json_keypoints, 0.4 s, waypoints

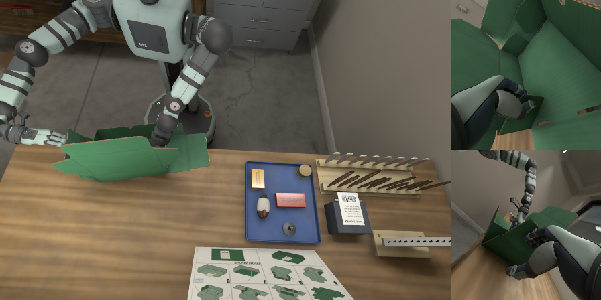R 595 -172 917, -5 56 -83, -7 83 56, 58, tips 12 4 105, 18 74 106, 3 75 105, -11 75 102. L 560 132 858, 11 15 -98, -69 72 4, 0, tips 15 -34 102, 17 -44 105, 3 -41 103, -10 -39 100. Base. Camera 839 398 1687, -42 -1 -91, -20 98 7
{"right": {"points": [601.7, -238.5, 1016.7, 597.8, -203.8, 895.5, 592.6, -139.5, 939.0], "thumb": [12.2, 4.3, 104.6], "index": [17.8, 74.5, 105.6], "middle": [3.0, 74.9, 105.3], "ring": [-10.6, 75.5, 102.4]}, "left": {"points": [547.1, 113.3, 976.2, 553.2, 138.8, 858.7, 566.9, 124.4, 858.0], "thumb": [14.6, -34.0, 102.0], "index": [17.3, -43.8, 105.1], "middle": [2.7, -41.3, 102.6], "ring": [-9.8, -39.1, 100.3]}, "base": [0.0, 0.0, 0.000]}

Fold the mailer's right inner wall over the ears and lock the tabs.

{"right": {"points": [597.9, -184.9, 1040.9, 592.4, -158.7, 917.6, 581.3, -92.3, 956.9], "thumb": [12.6, 4.9, 104.4], "index": [17.8, 74.6, 105.7], "middle": [2.8, 75.9, 105.2], "ring": [-10.8, 75.4, 102.3]}, "left": {"points": [547.4, 113.4, 975.7, 552.4, 140.0, 858.4, 566.2, 125.5, 857.4], "thumb": [18.7, -66.5, 80.6], "index": [15.3, -19.8, 90.6], "middle": [4.1, -34.2, 98.5], "ring": [-9.5, -37.5, 99.5]}}
